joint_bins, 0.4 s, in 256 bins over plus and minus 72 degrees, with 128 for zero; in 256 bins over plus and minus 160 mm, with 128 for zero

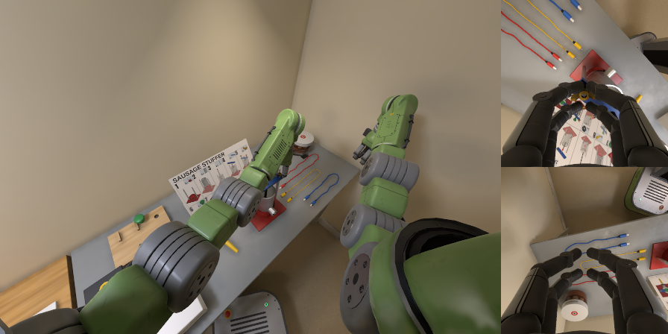R joints 42 56 29 19 132 131 -19, 541 -613 279, 0 0 -100, -32 95 0, 6, tips 18 -11 146, 18 11 147, -18 11 146, -18 -11 146. L joints -42 71 -8 43 130 134 151, 547 -229 259, 0 0 -100, -93 38 0, 3, tips 19 10 147, 18 -9 146, -18 -10 146, -18 10 146. Torso joints 839. Base. Camera 113 -19 824, 65 -12 -75, -18 -98 0

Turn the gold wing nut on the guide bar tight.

128 128 128 128 128 128 128 13 128 128 128 128 128 128 128 128 128 128 128 128 128 126 132 125 129 127 62 6 128 128 128 128 128 128 128 128 128 128 128 128 128 128 128 128
